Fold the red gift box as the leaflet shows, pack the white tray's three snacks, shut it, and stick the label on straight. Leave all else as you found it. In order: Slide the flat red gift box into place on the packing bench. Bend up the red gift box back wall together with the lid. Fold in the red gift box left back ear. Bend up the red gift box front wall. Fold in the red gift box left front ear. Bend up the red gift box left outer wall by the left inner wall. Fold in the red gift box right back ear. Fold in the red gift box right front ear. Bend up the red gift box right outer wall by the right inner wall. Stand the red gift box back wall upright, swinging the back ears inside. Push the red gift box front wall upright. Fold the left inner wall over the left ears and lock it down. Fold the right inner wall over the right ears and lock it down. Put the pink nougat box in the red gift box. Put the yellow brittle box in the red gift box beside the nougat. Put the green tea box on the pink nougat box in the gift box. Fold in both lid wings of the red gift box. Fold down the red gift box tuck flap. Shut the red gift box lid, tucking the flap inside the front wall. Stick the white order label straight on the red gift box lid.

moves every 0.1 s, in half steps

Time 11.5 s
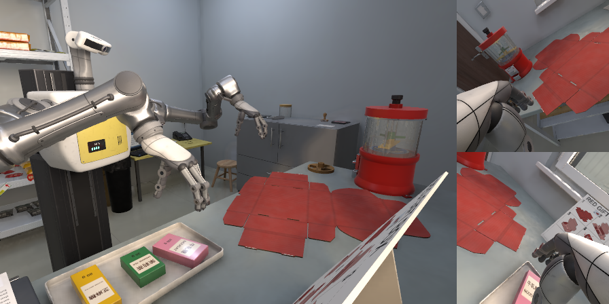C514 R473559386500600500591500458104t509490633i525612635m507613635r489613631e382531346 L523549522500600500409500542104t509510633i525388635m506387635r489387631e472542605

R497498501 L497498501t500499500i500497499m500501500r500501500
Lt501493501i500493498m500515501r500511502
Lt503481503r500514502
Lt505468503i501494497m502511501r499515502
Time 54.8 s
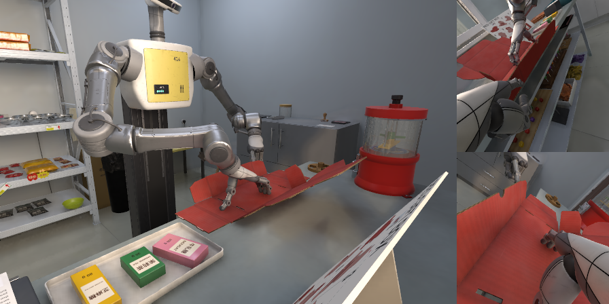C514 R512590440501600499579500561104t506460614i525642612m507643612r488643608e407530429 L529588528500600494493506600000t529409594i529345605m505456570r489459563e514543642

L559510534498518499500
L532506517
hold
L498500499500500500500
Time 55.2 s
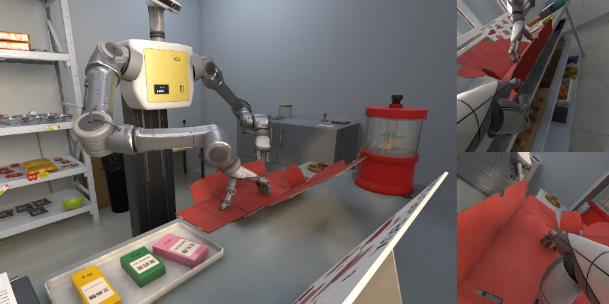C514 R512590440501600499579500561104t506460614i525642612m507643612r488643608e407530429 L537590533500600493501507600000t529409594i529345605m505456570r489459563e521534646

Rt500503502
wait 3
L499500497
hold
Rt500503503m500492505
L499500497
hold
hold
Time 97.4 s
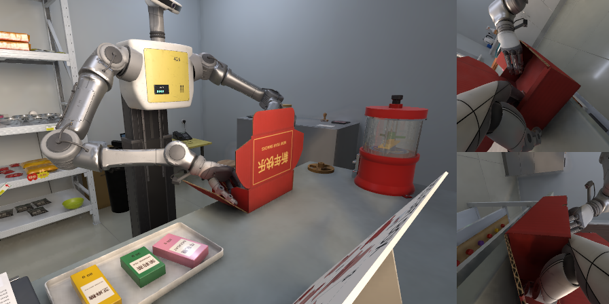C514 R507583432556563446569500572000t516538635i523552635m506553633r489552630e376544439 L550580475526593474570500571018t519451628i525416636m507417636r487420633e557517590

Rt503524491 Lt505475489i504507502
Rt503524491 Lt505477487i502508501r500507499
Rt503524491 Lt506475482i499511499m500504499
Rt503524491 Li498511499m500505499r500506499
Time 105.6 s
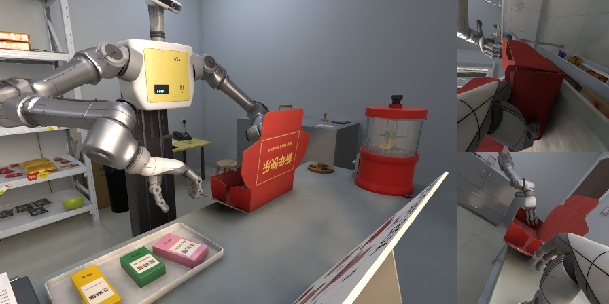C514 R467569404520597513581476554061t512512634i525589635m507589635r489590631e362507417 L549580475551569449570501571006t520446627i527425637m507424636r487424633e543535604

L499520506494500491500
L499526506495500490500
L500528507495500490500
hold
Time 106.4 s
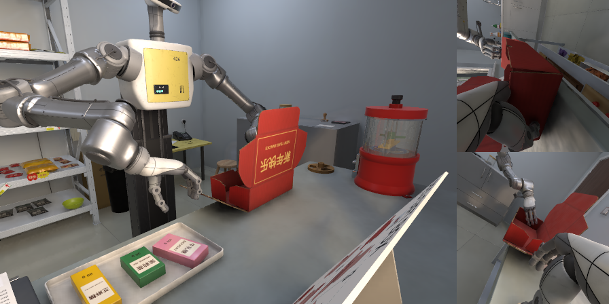C514 R467569404520597513581476554061t512512634i525589635m507589635r489590631e362507417 L549581475552568448570501572006t520447627i527425637m507424636r487424633e542537604

hold
hold
R498508499498500503500 L501520506495502492500
R500514500497498505500 L500516504
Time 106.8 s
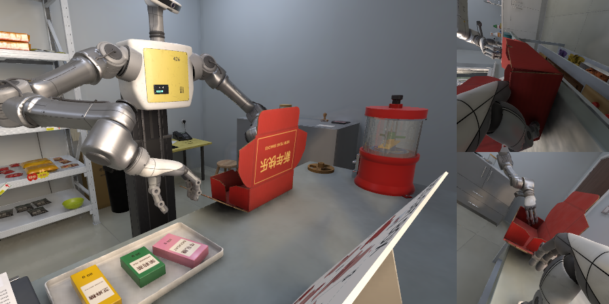C514 R467570403519597513581477554061t512512634i525589635m507589635r489590631e363507417 L549581475551568448570502572006t520447627i527425637m507424636r487424633e542537604

R517496518501496498500 L500516504495500492500
R538474538507494488500
R550468552511490486500m500506500e530514497
R558476559509484489500i501505500m501508501e543516496 L500514504
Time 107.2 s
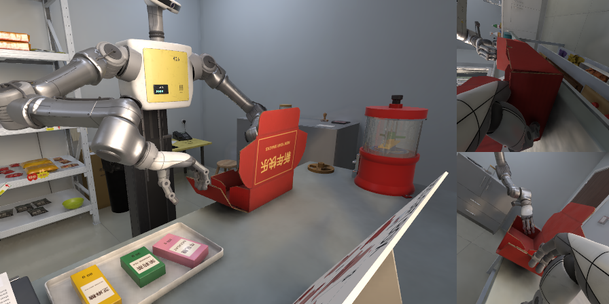C514 R474564410526595519576467556059t512512634i524588635m506586634r489590631e365509417 L549581475552568448570502572006t519448628i527425637m507425636r487425633e542537604

R562488559507484493500i501505500m501508501e551520497
R561494557506484494500i500501500m501506501 Lr500502500
R558500555507486493500
R556506554509488489500 Lm500503499
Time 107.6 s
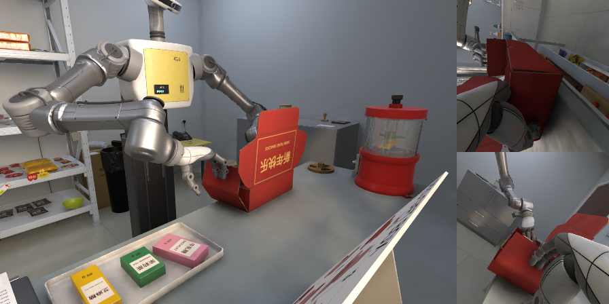C514 R485563420529592526568461562064t512512634i525590635m507594635r489590631e375514417 L549581475552568448570502572006t519447628i527425637m507425635r487425633e542537605

R554510550511492483500m500499500 Li500503499
R552514546510496480500m500498500
R546518543506500483500m500498500
R544518539499504486500m500498500e523530516
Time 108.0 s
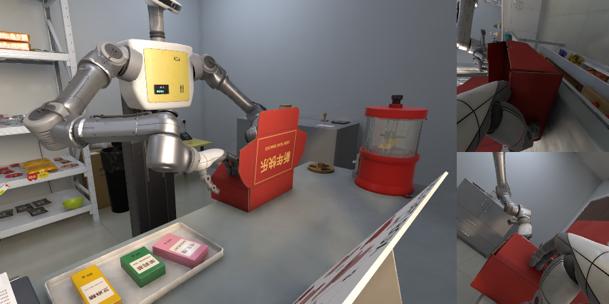C514 R497566430539586533560449561062t512512634i525588635m507591635r489590631e383523422 L549581475552568448570502572006t519447628i527426637m507425635r487425633e542537605

R541520532488506493500m500498500e517512506
R538522526478508501500e517496496
R529524518471508508500
R518524509467506512500
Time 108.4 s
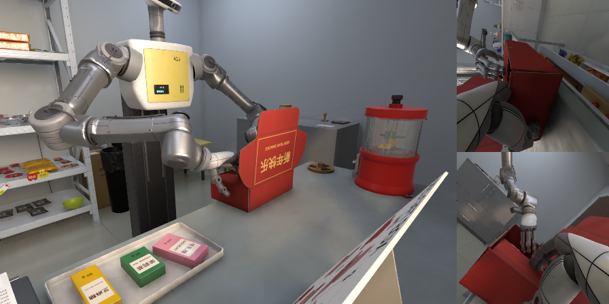C514 R505571435540590517564459565062t512512634i525590635m507590635r489590631e386523421 L549581475552568448570502572006t519447628i527426637m507425635r487425633e542537604

R512524503463506515500m499500500
R510524499461506514500
R506524494461504514500
R502524492462502512500
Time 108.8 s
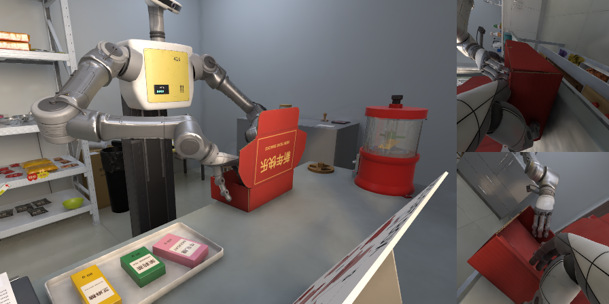C514 R506576433531595494568482571062t512512634i525591635m506590635r489590631e389518419 L549581475552568448570502572006t519447628i527426637m507425635r487425633e542537604

R495520485469502509500
R488516481475502506500
R482512475482502503500i500497500
R480508476488500500500
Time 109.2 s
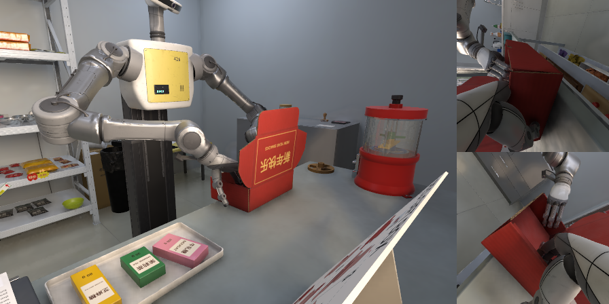C514 R504580428527593475570499572063t512512634i525592635m506590635r489590631e389519419 L549581475552568448570502572006t519447628i527426637m507425635r487425633e542537604

R486504484i500496500m501499500
Ri500495500
hold
Ri500493500
Rt501508500i499501500m500501500r500492500
Rt503520501r499492501
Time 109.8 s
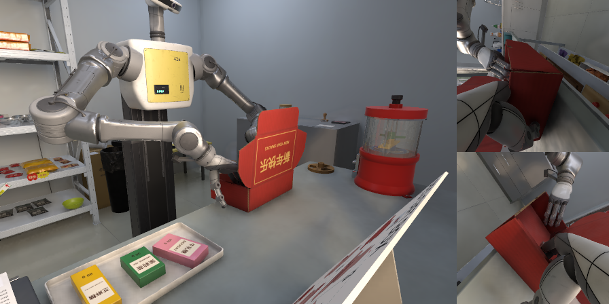C514 R503580427527593474570499572063t512513634i526593635m507592635r489588631e387518419 L549581475552568448570502572006t519447628i527426637m507425635r487425633e542537605

Rt504523499r499494501
Rt506531493r500501500
Rt506530490i501488500m500490500r500488499
Rt506528488i505493502m501494503r500488500
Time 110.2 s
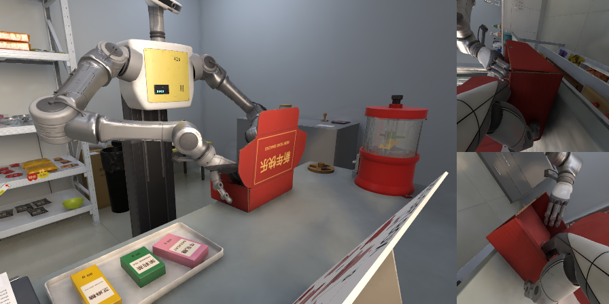C514 R503580427527593474569500572034t518543631i525594635m507593635r488588632e387518419 L549581475551568448570502572006t519447628i527426637m507425635r487425634e542537604

Rt505523489i505493502m502493503r500489500
Rt505524485i504493501m502493502
Rt506525483i504491501m501490500
Ri503490501
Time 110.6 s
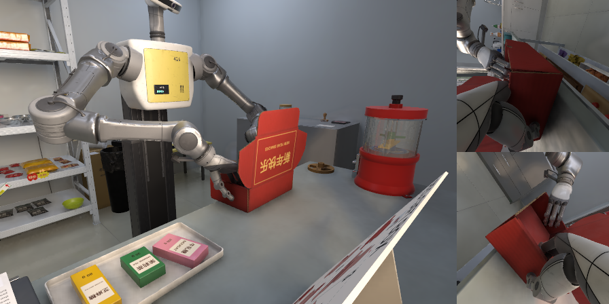C514 R503580427528592474569499572020t520555627i530592637m509590639r489586633e387518419 L549581475551568448570502572006t519447628i527425637m507425635r487425634e542537604

Rr500490498
Ri500488500m500489499
hold
hold
R497502498507502497500
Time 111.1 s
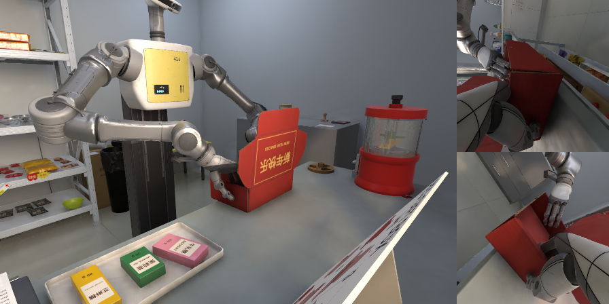C514 R503580427529592475569498572020t520555627i532592638m509590639r489586633e387518419 L549581475551568448570502572006t519447628i527425637m507425635r487425634e542537604

R497504498514502490500
R497504498517502484500
R498502499518502483500
R500502500518502483500
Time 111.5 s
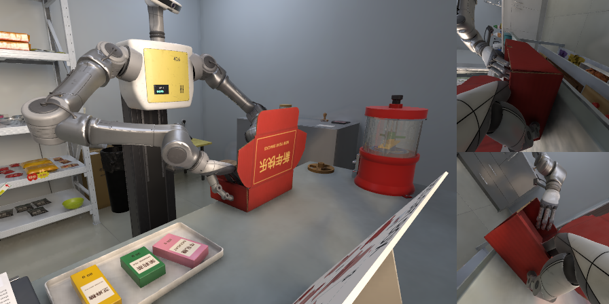C514 R502580427538591485568483571015t520557626i533589638m510588639r489587633e383519419 L549581475551568448570502571006t519447628i527426637m507425635r487425634e542537605

R500500500517502484500i499492500
R502498501511502490500i499494500
R502498501m499493499
hold
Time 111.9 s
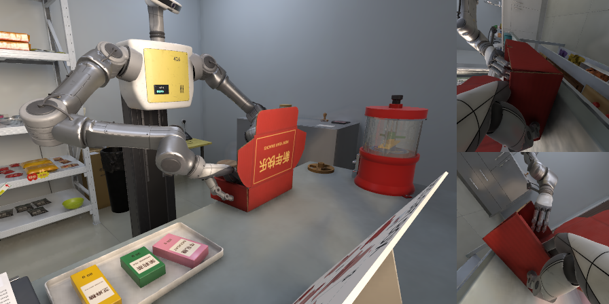C514 R502581427544589492567473569013t520558625i533587638m510587639r489587633e381520420 L549581475552568448570502571006t519447628i527426637m507425635r487425634e542537605

hold
R502496504494500506500r499489498
R502496504487500513500
R504496505483500516500
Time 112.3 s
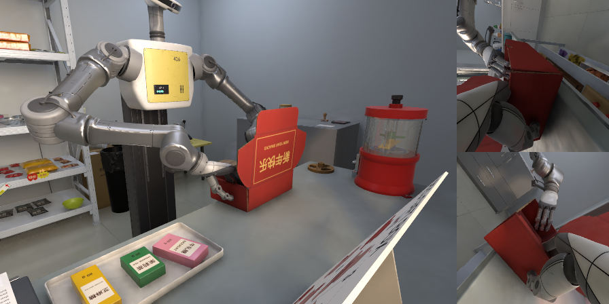C514 R502580427538591486568482571013t520558625i533588638m509587639r489586632e382518419 L549581475552568448570502571006t519447628i527426637m507425635r487425634e542537605

R504496505483502516500
R502498504486502515500
R502500504488502512500r500492499
R501502503500502500500i499493500
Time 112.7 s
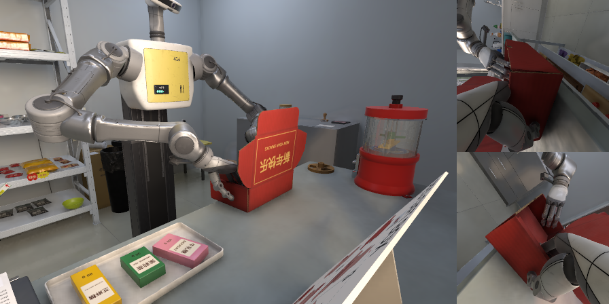C514 R502580427531592478569494572015t520557626i533589638m509587639r488585632e386517418 L549581475552568448570502572006t519447628i527426637m507425635r487425634e542537605

R499504502512502488500
R497504501517502484500
R498502499519502484500
R500500500519502484500
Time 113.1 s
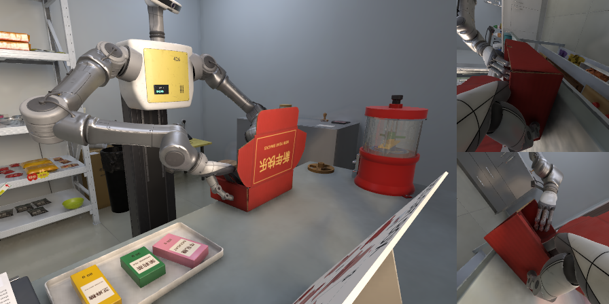C514 R502580427540591488568480571013t521558625i533587638m509586639r489586632e382518419 L549581475551568448570502571006t519447628i527426637m507425635r487425634e542537605

R500502500519502481500
R500500500519502481500
R498500499519500481500
R500500500513500487500m500494500
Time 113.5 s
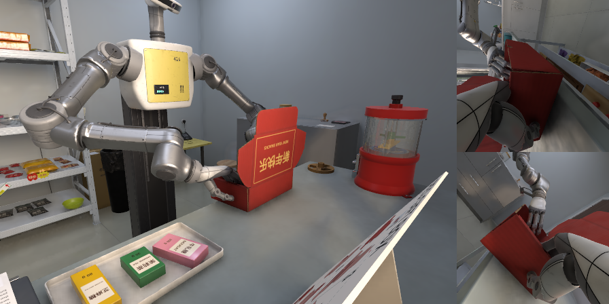C514 R503581427551586499565462566014t520557626i533590637m509584639r489586633e379522421 L549581475552568448570502572006t519447628i527426637m507425635r487425634e541537605

Ri498491500r500492499
R499498502
Rm500494500
R499498502502498497500
R499500502491500499500
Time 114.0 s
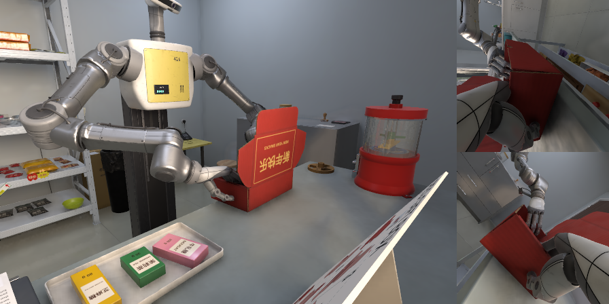C514 R503581427551586498565463566013t520557626i533589637m510584640r489586633e379523421 L549581475552568448570502572006t519447628i527426637m507425635r487425634e541537605

R498500503477502502500
R499500506472502504500
R499502509471502505500e498498499
R498504511469502504500
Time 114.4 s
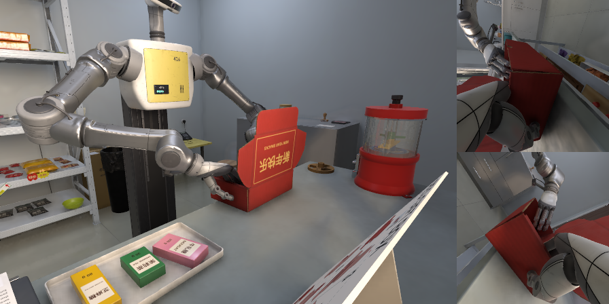C514 R502580426546586480568480571012t521558625i532586638m510586640r489586633e379519419 L549581475552568448570502572006t519447628i527426637m507425635r487425634e541537605

R500504512469502504500m499492499
R501504510468504506500
R501508510466504505500r500494499
R499512509468504494500i499493500
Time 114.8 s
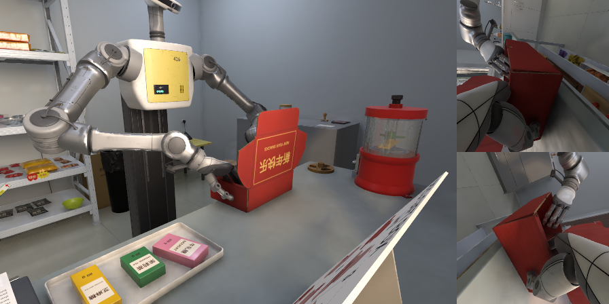C514 R502580427544580460569498572013t520557625i532588638m510586640r489583633e378526424 L549581475551568448570502571006t519447628i527426637m507425635r487425634e542537604

R496516507473504483500i499492500r500494499
R496522507475502480500
R496524507475502480500
R499524506484502488500
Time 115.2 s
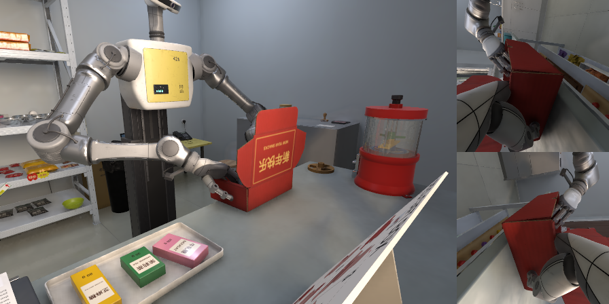C514 R502580427554567449570498572013t520557626i533587638m510585641r488582632e373537433 L549581475552568448570502571006t519447628i527426637m507425635r486425634e542537604

hold
R501528503490500496500r500494499
Rr500493499
Rr500492499
Rr500491499
R502530501
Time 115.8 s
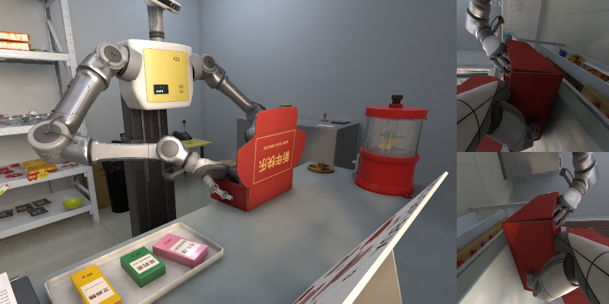C514 R502580427554568450570498572013t520557626i533587638m510585641r488581633e373537433 L549581475552568448570502571006t519447628i527426637m507425635r486425634e542537604

R503534499487500494500
hold
hold
hold
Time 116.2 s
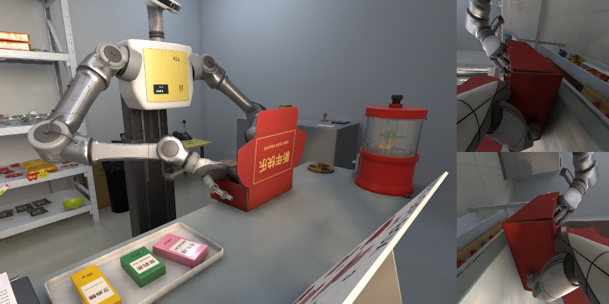C514 R502580427554568450570498572013t520557626i533587638m510585641r488581633e373537433 L549581475552568448570502572006t519447628i527426637m507425635r486425634e542537604

R504538498485500491500
R505542496
hold
hold
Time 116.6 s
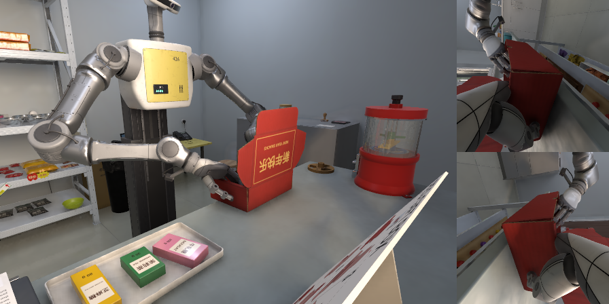C514 R502580427554567450570498572013t520556626i533586638m510584641r488581633e373537433 L549581476552568448570502572006t519447628i527426637m507425635r486425634e542537604

hold
R502534497
R499526497485500493500
R499518497487500494500
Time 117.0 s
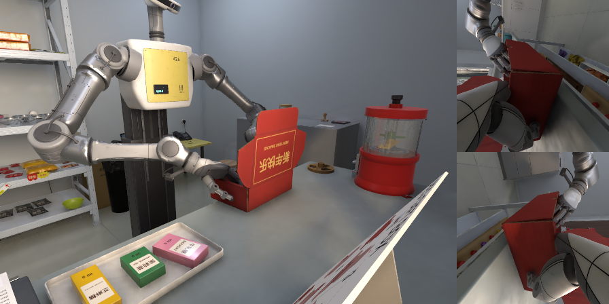C514 R502580427554568450570498572013t520557626i533586638m510584641r488581633e373537433 L549581476552568448570502572006t519447628i527426637m507425635r486425634e542537604

R498510499489500495500
R496502500490500496500
R496496500493500496500
R496496500
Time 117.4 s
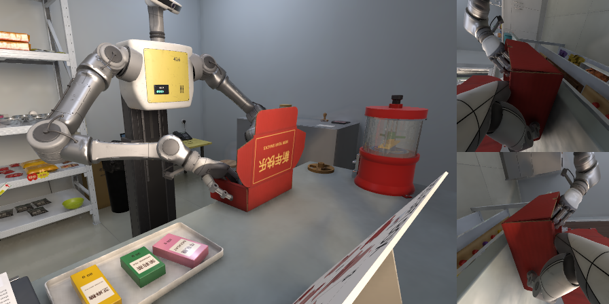C514 R502579427553568449570500572012t520557625i533587638m510585641r488581633e372537432 L549581475551568448570502571006t519447628i527426637m507425635r486425634e542537605

hold
hold
hold
hold
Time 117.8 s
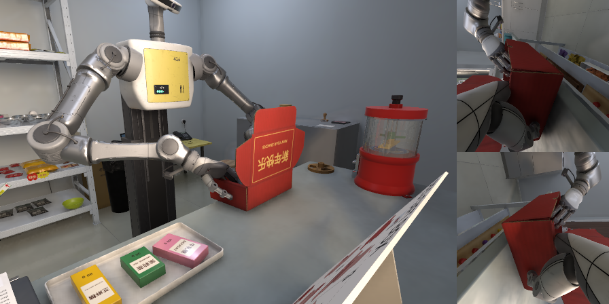C514 R501579427553567448570500572012t521558625i533587638m510585641r488581633e372537433 L549580476552567447570502571006t520447628i527426637m507425635r486425634e541538605

R501500498503500502500
R502502497509500508500
R504502498513500510500
R503502499513500510500
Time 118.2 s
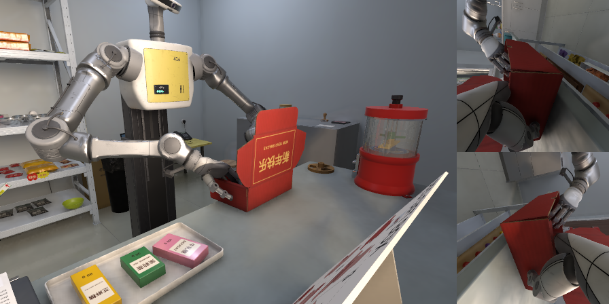C514 R501580427550572452570500572011t521559625i533586638m510585641r488581633e374533430 L549581475552568448570502571006t519447628i527426637m507425635r487425634e542537605

R503500499509500508500
hold
hold
Ri495502499m501509500r500508500
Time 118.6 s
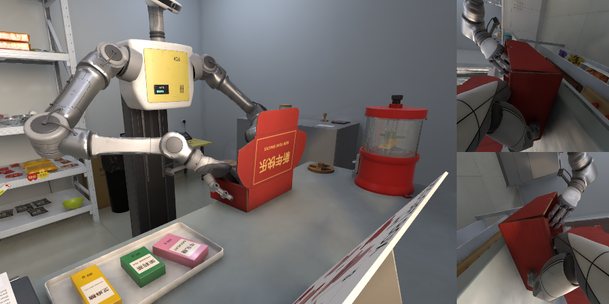C514 R502580427548575455569500572010t521559625i533586638m510584641r488581633e375531427 L549581475551568448570502571006t519447628i527426637m507425635r487425634e542537605

Ri493490499m501513500r500513500
R501500503i494488499m501514500r500514501
Rt504516488i497486499m500507500r500511500
Rm500498500r500501500
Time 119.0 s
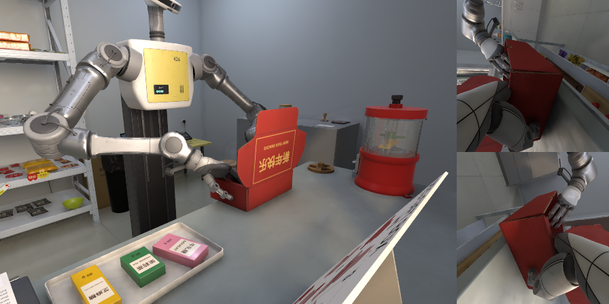C514 R501580426547576455570500572016t521561624i528588638m511599641r488596633e375531427 L549581475551568448570502571006t519447628i527426637m507425635r487425634e542537605

Ri499488499m500495500r500496499
R502500504t503517487m500495500
hold
hold
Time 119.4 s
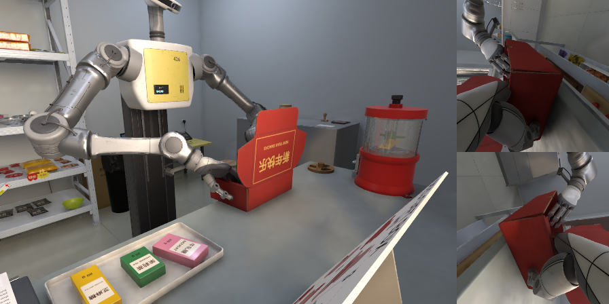C514 R501580426547576455570500572013t521561624i529588637m511593641r488593632e375531427 L549581475551568448570502571006t519447628i527426637m507425635r487425634e542537605

hold
hold
R499500502505500496500
R496500500511500490500
R495502497513500487500
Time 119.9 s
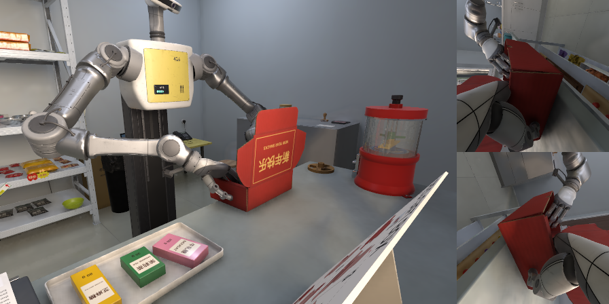C514 R501580426550576458570493571012t521561624i529586637m511593641r488593632e374531427 L549581475551568448570502571006t519447628i527426637m507425635r487425634e542537605

R493500496513500487500
R493498496509498489500
hold
hold
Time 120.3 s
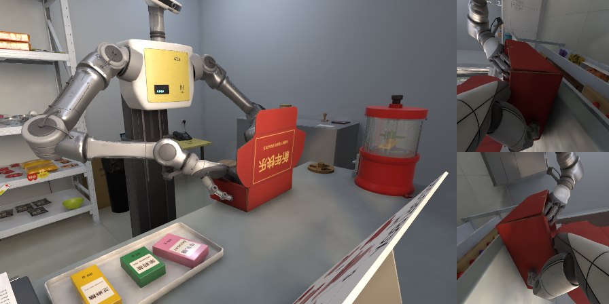C514 R501580426552575459571488569012t521561624i529586637m511593641r488592632e372533429 L549581475552568448570502572006t520447627i527425637m507425635r486424634e541538605

hold
hold
R499498502506492509500
R502498504507492519500
R506498506509492524500
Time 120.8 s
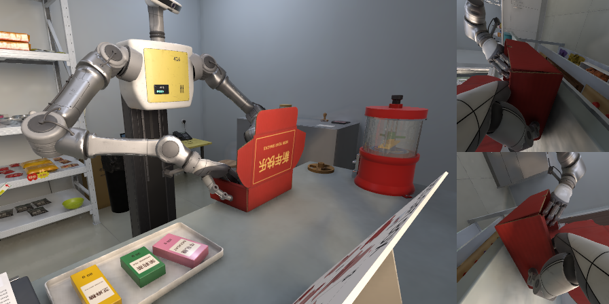C514 R501580426547579460572492569012t521562623i528586637m511593641r488592632e375529426 L549581475552568448570502572006t520447628i527425637m507425635r487424634e541538604

R509498508509494527500
R511500509512494526500
R510500506516496524500
R509502505517498522500
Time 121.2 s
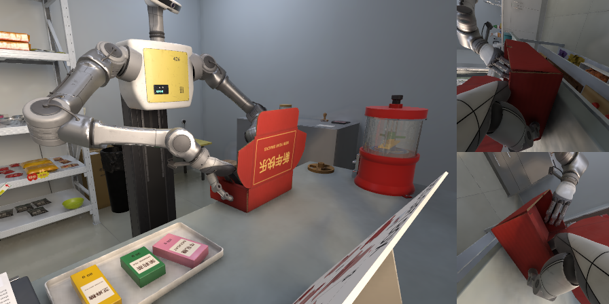C514 R501581426533589468570499571012t521561623i527586637m511593641r488592632e384518419 L549581475551568448570502572006t519447628i527425637m507425635r487425634e542537604

R509502505520498522500
R510504504521500523500
R510504504520500522500
R507502507512498515500
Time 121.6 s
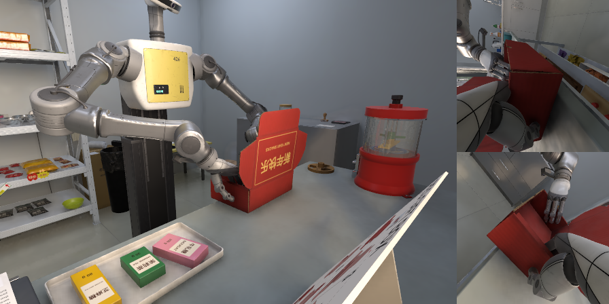C514 R502582425520596481570499571011t522563622i527587637m511593641r488592632e392512416 L549581475551569449570502572006t519448628i527426637m507425635r487425634e542537605

hold
hold
Lr500502500
Rt503512494i498498499m496502498r501492499
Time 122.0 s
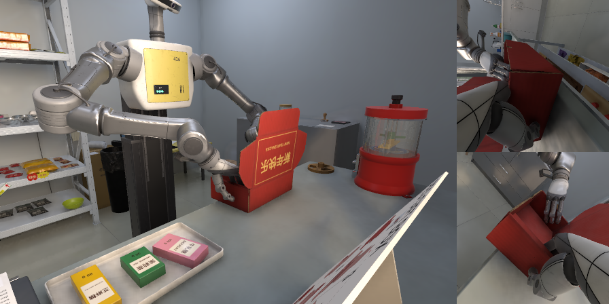C514 R502582425518597484570499572012t521562622i527587637m511593641r488592632e393511415 L549581475551569448570502572006t519448628i527426637m507425635r487425634e542537605

R504502509499500502500t505523481i498487498m496485498r500488500
Rm498485498r499486498
Rm499486497r498486498
Ri499491499m500486497r498486497
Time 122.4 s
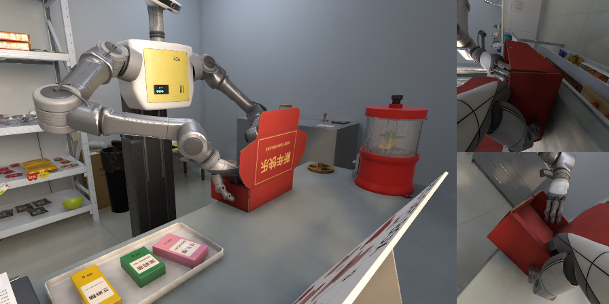C514 R502582426518597484570499572004t522564622i526583637m507584639r487583632e393511415 L549581475551568448570502572006t519448628i527426636m507425635r486426634e542537605

Ri499491499m500486496
Rm500486496r499486497
Rm500486496r500487497
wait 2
R502500508489502491500t503514490i499491499r500489498
